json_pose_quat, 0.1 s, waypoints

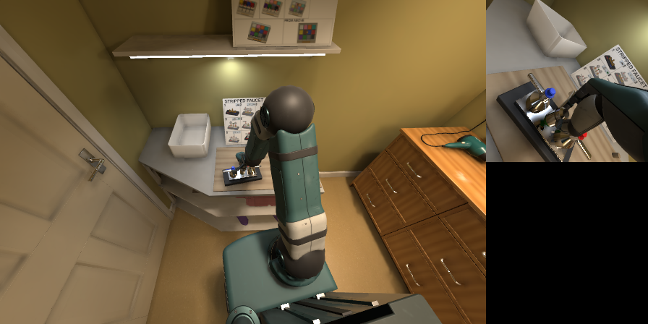R 534 50 106, 2 -8 -100, 98 18 1, 11, tips 14 29 124, 15 64 125, 7 44 69. Base. Head -12 52. Camera 14 157 821, 61 -13 -78, -21 -98 0
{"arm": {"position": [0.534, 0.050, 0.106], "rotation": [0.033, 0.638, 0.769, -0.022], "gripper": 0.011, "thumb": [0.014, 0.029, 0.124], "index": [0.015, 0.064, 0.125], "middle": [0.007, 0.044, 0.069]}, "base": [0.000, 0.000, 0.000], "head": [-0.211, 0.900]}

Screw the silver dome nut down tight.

{"arm": {"position": [0.533, 0.046, 0.106], "rotation": [-0.113, 0.835, 0.500, 0.201], "gripper": 0.000, "thumb": [0.016, 0.042, 0.120], "index": [0.017, 0.052, 0.122], "middle": [0.007, 0.044, 0.065]}, "base": [0.000, 0.000, -0.001]}
